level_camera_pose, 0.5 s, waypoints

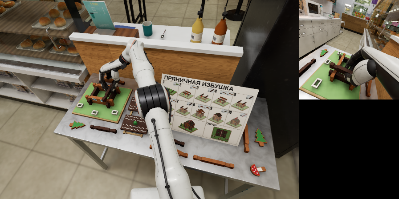R -301 729 650, -20 93 -30, -95 -11 28, 11, tips 22 50 176, 33 84 177, 9 82 177, -15 61 79, -31 59 72. Base. Camera 837, -7 80 60, 100 9 0
R425682412480593470405489528011t500500500i500500500m500500500r500500500l500500500 B500500500

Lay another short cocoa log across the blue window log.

R426683412482593469404490524000t501511497i499495498m500495497l501500500
